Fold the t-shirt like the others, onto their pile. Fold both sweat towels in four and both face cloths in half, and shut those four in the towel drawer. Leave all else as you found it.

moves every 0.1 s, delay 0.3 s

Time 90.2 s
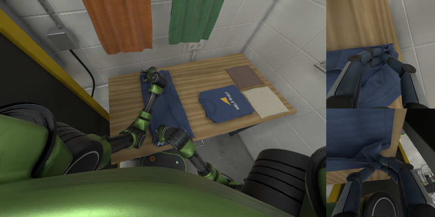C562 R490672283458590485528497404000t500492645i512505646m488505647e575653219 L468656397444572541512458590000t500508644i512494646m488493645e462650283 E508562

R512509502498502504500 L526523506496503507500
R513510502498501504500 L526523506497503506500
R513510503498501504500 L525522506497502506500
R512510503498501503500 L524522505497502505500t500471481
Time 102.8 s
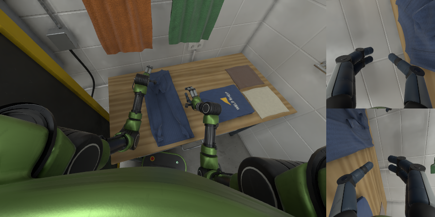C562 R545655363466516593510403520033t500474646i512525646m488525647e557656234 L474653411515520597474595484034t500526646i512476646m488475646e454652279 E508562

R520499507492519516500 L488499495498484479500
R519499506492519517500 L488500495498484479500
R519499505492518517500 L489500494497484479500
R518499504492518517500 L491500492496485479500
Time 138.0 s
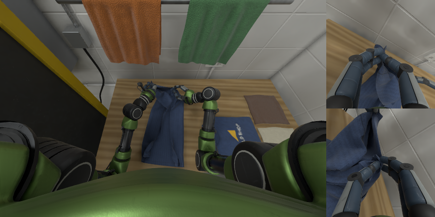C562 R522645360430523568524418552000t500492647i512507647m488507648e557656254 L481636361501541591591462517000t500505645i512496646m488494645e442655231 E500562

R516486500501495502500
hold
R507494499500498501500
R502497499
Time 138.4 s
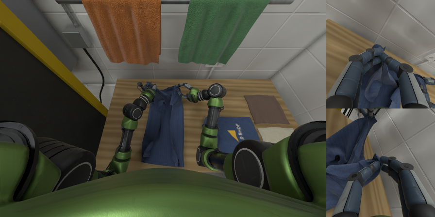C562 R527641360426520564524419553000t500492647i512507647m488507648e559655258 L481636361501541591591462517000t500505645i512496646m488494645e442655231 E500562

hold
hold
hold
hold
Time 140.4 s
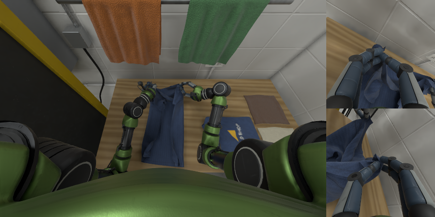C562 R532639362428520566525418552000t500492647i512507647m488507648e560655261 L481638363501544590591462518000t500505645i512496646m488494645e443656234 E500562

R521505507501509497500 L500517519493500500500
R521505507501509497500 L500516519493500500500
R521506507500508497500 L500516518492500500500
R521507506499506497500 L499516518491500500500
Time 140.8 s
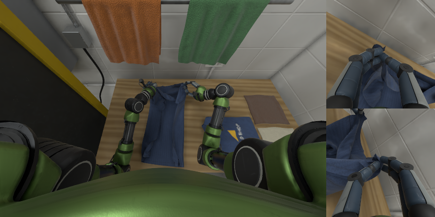C562 R539640365435522573528417549000t500492647i512507647m488507648e561655259 L481644370500551586591464521000t500505645i512496646m488494645e445656241 E500562

R521508506499505497500 L500516517490500500500
R521509506498504497500 L500516517490500500500
R522511507498503497500 L500515517490500500500
R522512507498503497500 L500515517490500500500
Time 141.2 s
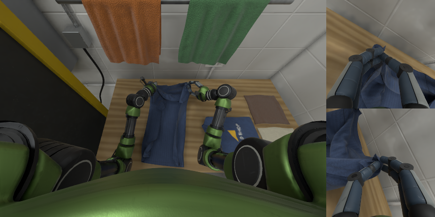C562 R547643368443524579529416546000t500492647i512507647m488507648e561655259 L481651376500559581591466524000t500505645i512496646m488494645e447656250 E500562

R521513506498503496500 L499515517489500500500
R521515506498503496500 L499515517489500500500
R521516505498503496500 L499515517489500500500
R521517505498503497500 L500515516490500500500
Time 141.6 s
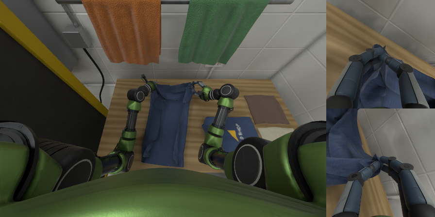C562 R553646370446527580528416547000t500492647i512507647m488507648e562654260 L481655381500566575591469527000t500505645i512496646m488494645e448655256 E500562

R520516505498503497500 L500514515490499500500
R514512504 L500510511
R508506502 L499505506496500500500
hold
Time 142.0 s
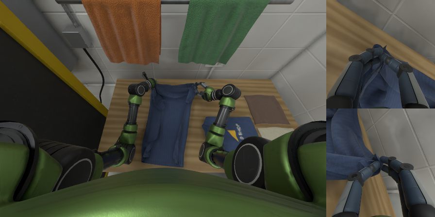C562 R560651372450530581526416548000t500492647i512507647m488507648e563654261 L481661387500575567591472531000t500505645i512496646m488494645e450654264 E500562

hold
hold
hold
hold
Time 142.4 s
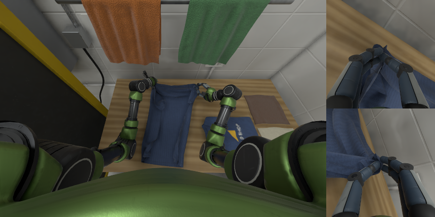C562 R563654373451532581526416548000t500492647i512507647m488507648e564654262 L481663389500579562591474533000t500505645i512496646m488494645e450653268 E500562

hold
L500499499
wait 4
R502499505 L500500507499500500500
R504500511 L500500515497500500500
R506500516 L500500522496500500500
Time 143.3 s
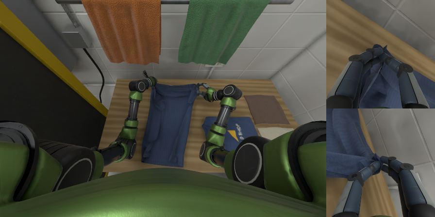C562 R564654373452532581526416549000t500492647i512507647m488507648e564654262 L481663389500579562591474533000t500505645i512496646m488494645e450653269 E500562

R507501518 L500501524495500500500
R507501518 L500502525495500500500
R507501517 L500502524495500500500
R507501516 L500502523495500500500
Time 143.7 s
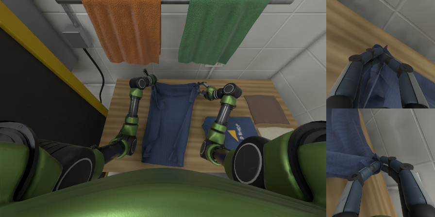C562 R565655377452532581526416549000t500492647i512507647m488507648e566653266 L481664395500581559591475534000t500505645i512496646m488494645e451650275 E500562

R506502515 L500503523495500500500
R506504516 L500504524494500500500
R505507516 L501506526493500500500
R505510516 L501508526492500499500
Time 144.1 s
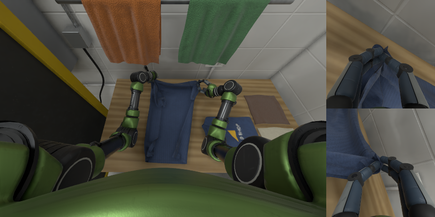C562 R567655382451532581526417549000t500492647i512507647m488507648e567652269 L481665402500584555591477535000t500505645i512496646m488494645e452648282 E500562

R505513515 L500510525492500500500
R505516512 L500512521492500500500
R504517509 L499513517493500500500
R504519505 L499514510492500500500
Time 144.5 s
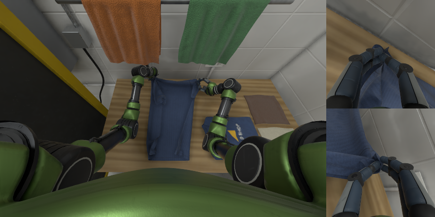C562 R569658387452532581526416549000t500492647i512507647m488507648e569650273 L481667410500588548591480537000t500505645i512496646m488494645e453642292 E500562

R504521500 L499516504492500500500
R503523496 L499518500491500500500
R503523493 L499519498491500500500
R502521491 L499517496492500500500
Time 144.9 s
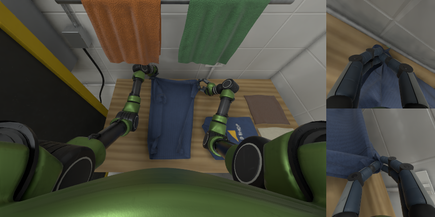C562 R571664390451532581526416548000t500492647i512507647m488507648e570650275 L481673415500592539591484538000t500505645i512496646m488494645e454636301 E500562

R500519488 L500515494492500500500
R499517483 L500513492493500500500
R497514480 L500510491493500500500
R498509484 L499506492
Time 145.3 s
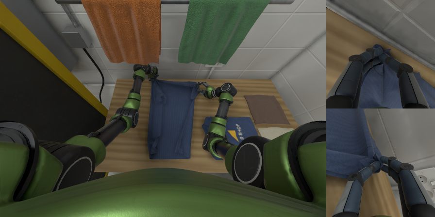C562 R571672388452532581526416548000t500492647i512507647m488507648e569651272 L481679414500595530591487540000t500505645i512496646m488494645e454633304 E500562

R498505489 L499503495
L499501497
hold
hold
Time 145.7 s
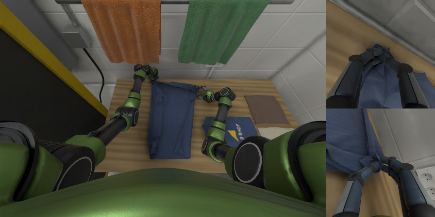C562 R571675383452532581526416548000t500492647i512507647m488507648e567652268 L481681412500597525591490540000t500505645i512496646m488494645e454633305 E500562

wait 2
R495491500500500499500
R490483502499500498500
R485477503499500497500
R482475503499500497500
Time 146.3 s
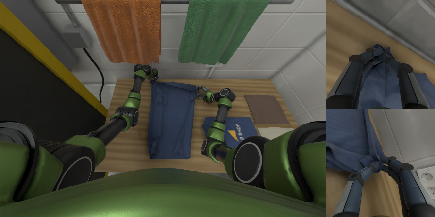C562 R571676383452532581526416548000t500492647i512507647m488507648e567652267 L481682412500597524591490540000t500505645i512496646m488494645e454633305 E500562

R480475502499500497500
R479476502
R478478502499500497500
R477479502499500497500
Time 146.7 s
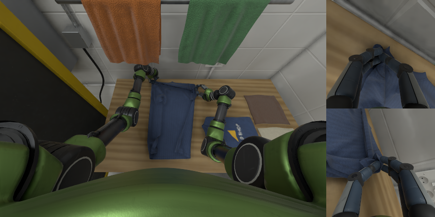C562 R567669384453535581524416549000t500492647i512507647m488507648e566652268 L481682412500597524591490540000t500505645i512496646m488494645e454633305 E500562

R476480502499500496500
R474480502499500496500
R473481502498500496500
R472483502498500496500
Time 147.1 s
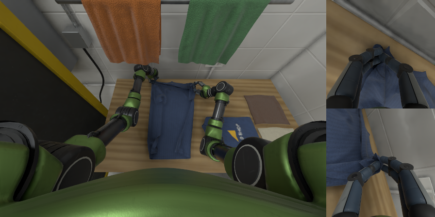C562 R561663384454537581521416550000t500492647i512507647m488507648e565652269 L481682412500597524591490540000t500505645i512496646m488494645e454633305 E500562

R471484502498500496500
R471487501499500495500
R471490501499500495500
R471494501498500495500
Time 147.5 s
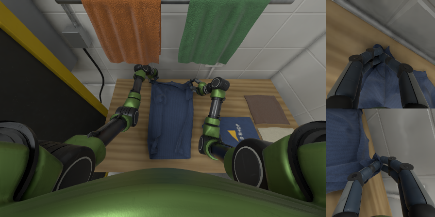C562 R552657386456541580517416552000t500492647i512507647m488507648e562651272 L481682412500597524591490540000t500505645i512496646m488494645e454633305 E500562

R470497501498500495500
R470500502498500495500
R470504502498500494500
R470507502498500494500
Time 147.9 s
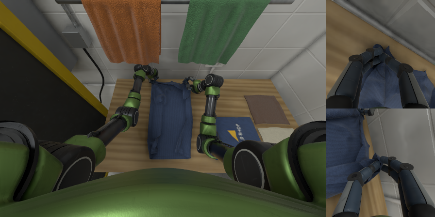C562 R543655386458545579513417554000t500492647i512507647m488507648e559651273 L481682412500597524591490540000t500505645i512496646m488494645e454633305 E500562

R470509501497500494500
R471510501497500493500
R472511500497500493500
R472512500498500493500
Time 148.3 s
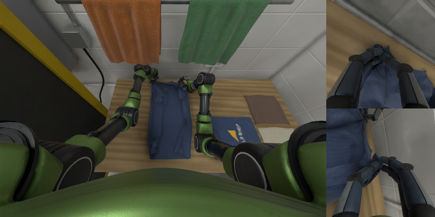C562 R535656387461548578508417555000t500492647i512507647m488507648e557651275 L481682412500597524591490540000t500505645i512496646m488494645e454633305 E500562

R473513500498500494500
R473514499498500494500
R475515499498501494500
R475517499498501494500
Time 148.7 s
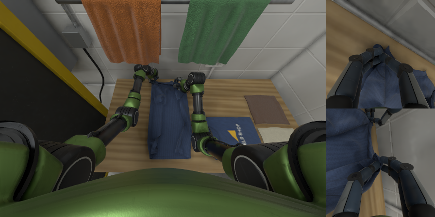C562 R526660387465554577503419558000t500492647i512507647m488507648e553650276 L481682412500597524591490540000t500505645i512496646m488494645e454633305 E500562

R476519499497500494500
R478519499498500494500
R484514499498500496500
hold
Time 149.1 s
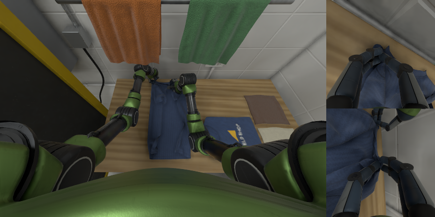C562 R517665388469558576497420560000t500492647i512507647m488507648e549650277 L481682412500597524591490540000t500505645i512496646m488494645e454633305 E500562

hold
hold
hold
hold
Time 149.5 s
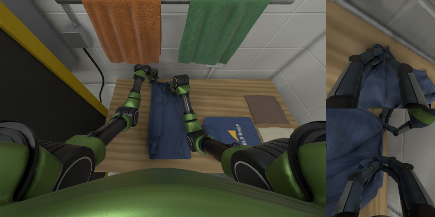C562 R512670388472561574494422562000t500492647i512507647m488507647e548649277 L482682412500597524591490540000t500505645i512496646m488494645e454633305 E500562

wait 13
R495495501500500501500
R489490503500500503500
R484488504500499505500
R483489505500499506500
R483492504500499506500
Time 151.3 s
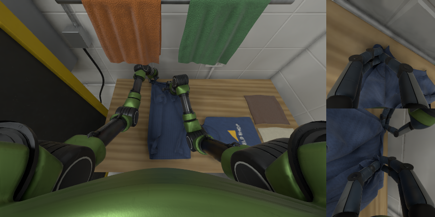C562 R512669388472561574494422562000t500492647i512507647m488507647e547649278 L481682412500597524591490540000t500505645i512496646m488494645e454633305 E500562

R483496503499499506500
R483500502499499506500
R484503502499499505500
R484508502500499505500
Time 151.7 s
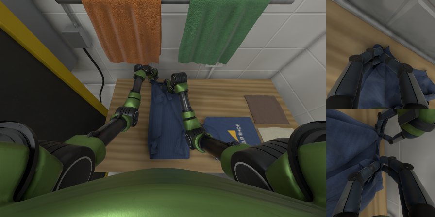C562 R506667389468559574498422562000t500492647i512507647m488507647e546648280 L482682412500597524591490540000t500505645i512496646m488494645e454633305 E500562

R485511502500499505500
R485516501500500505500
R487518500500500505500
R490515499
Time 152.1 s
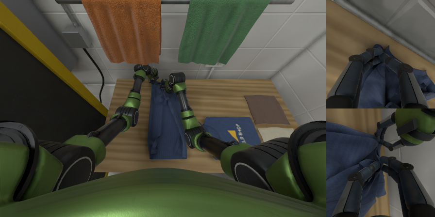C562 R500668390463558573502422563000t500492647i512507647m488507647e545647281 L482682412500597524591490540000t500505645i512496646m488494645e454633305 E500562

hold
hold
hold
hold
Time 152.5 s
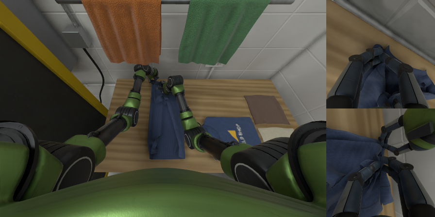C562 R497673391461556573506422563000t500492647i512507647m488507648e545647281 L482682412500597524591490540000t500505645i512496646m488494645e454633305 E500562

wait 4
R499500499t500518491i500488494m500486494
R499501499t500504495i500500497m500499497
R498502499t500488498i500513499m500513499
R498502499t500482499i500518500m500518499
R498502499t500480501i500519501m500520500
R498502499t500489500i500510500m500511500
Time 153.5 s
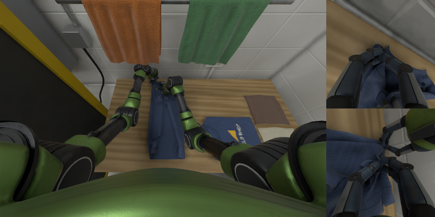C562 R496674391461556573506422563000t500492646i512508646m488507647e545648280 L482682412500597524591490540000t500505645i512496646m488494645e454633305 E500562

R498503499t500496500m500504500
R498503499
hold
hold
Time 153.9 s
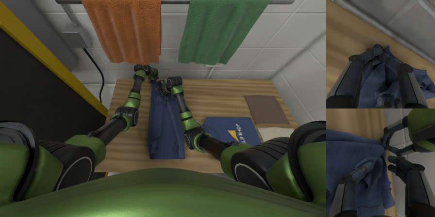C562 R496675391461556573506422563034t500474645i512525647m488525646e545648280 L482682412500597524591490540000t500505645i512496646m488494645e454633305 E500562

hold
hold
R504490486t500501500
R508482475
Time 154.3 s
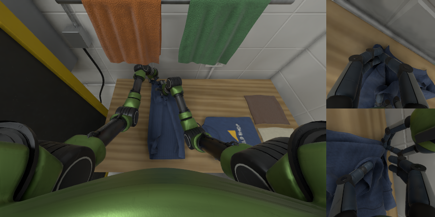C562 R495676391461556573506422563035t500473645i512525646m488525646e544648280 L482682412500597524591490540000t500505645i512496646m488494645e454633305 E500562

R514479474499505502500
R520481483497510504500
R527485497496515507500
R533488507495519508500t500499500
R537490511494522509500
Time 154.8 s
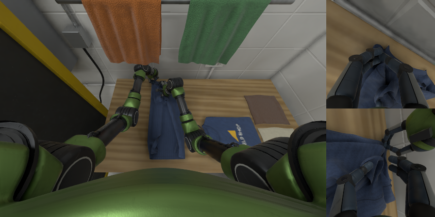C562 R497672385461556573507423563034t500474645i512525646m488525646e546649276 L482682412500597524591490540000t500505645i512496646m488494645e454633305 E500562

R539490511494523510500
R539490509493523510500
R538490507493523510500
R537491505493523510500
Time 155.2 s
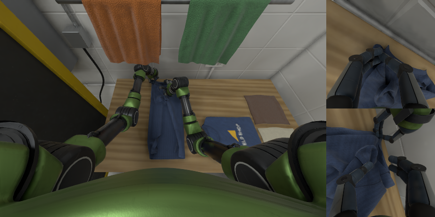C562 R508667387472558577527428564035t500474645i512525646m488525646e549650275 L481682412500597524591490540000t500505645i512496646m488494645e454633305 E500562

R537491504493523511500
R536492502493523511500
R536492500493523511500
R535493498493522511500
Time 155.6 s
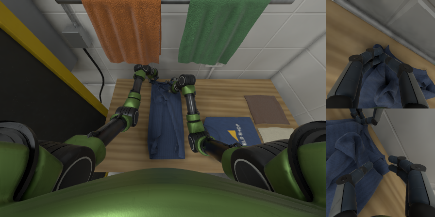C562 R519665389484561578548436560035t500473645i512525646m488525646e551650276 L481682412500597524591490540000t500505645i512496646m488494645e454633305 E500562

R534493497493522511500
R533494497493522512500
R533495496492522512500
R532495495492522512500
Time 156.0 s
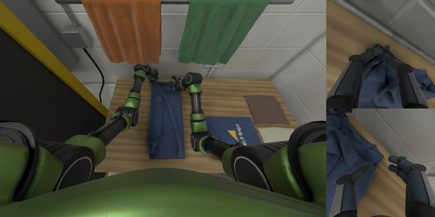C562 R531663389495565576568447550035t500473645i512525646m488525646e553650276 L481682412500597524591490540000t500505645i512496646m488494645e454633305 E500562

R531496494492521512500
R530497492492521513500
R530497491492521513500
R528498490492521513500
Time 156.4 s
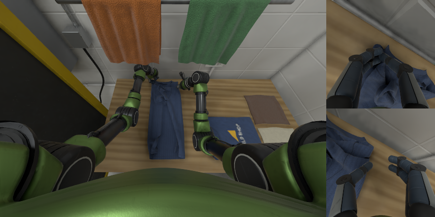C562 R542661388504572569586463534035t500473645i512525646m488525646e556650277 L481682412500597524591490540000t500505645i512496646m488494645e454633305 E500562

R527498489492521513500
R526500488492521514500
R525500487491520514500
R524501487491520514500
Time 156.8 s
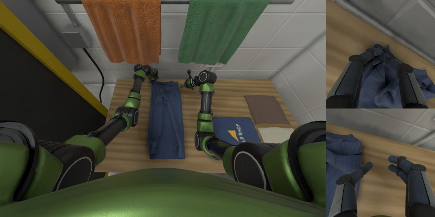C562 R552661386508579561596478515035t500473645i512525646m488525646e559650276 L481682412500597524591490540000t500505645i512496646m488494645e454633305 E500562

R522501487491520514500
R521501486492520515500
R520501485492519515500
R519502485492519515500
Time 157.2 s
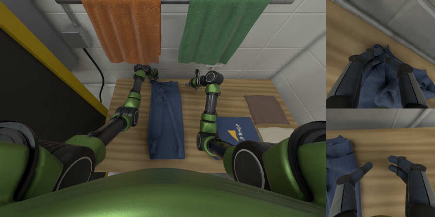C562 R560661382508586551600494495035t500473645i512525646m488525646e561650275 L481682412500597524591490540000t500505645i512496646m488494645e454633305 E500562

R517502485492518515500
R512502489494513511500
hold
hold
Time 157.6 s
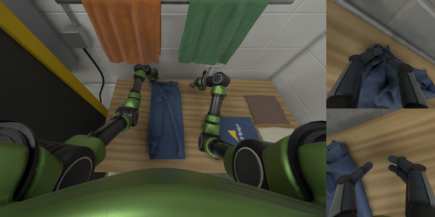C562 R565662378504590543597507477035t500473645i512525646m488525646e563651274 L481682412500597524591490540000t500505645i512496646m488494645e454633305 E500562

hold
hold
R490501508498500500500t500497500i500503500m500503500
R481504518497500500500
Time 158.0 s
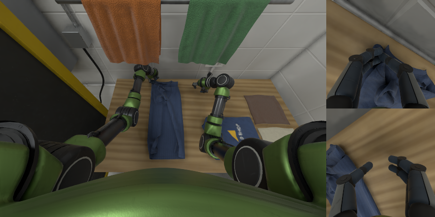C562 R568663375500593538593514465035t500473645i512525646m488525646e564651272 L481682412500597524591490540000t500505645i512496646m488494645e454633305 E500562

R473505526496499499500
R470507529496499499500
R468507529496499499500
R467508528496499500500
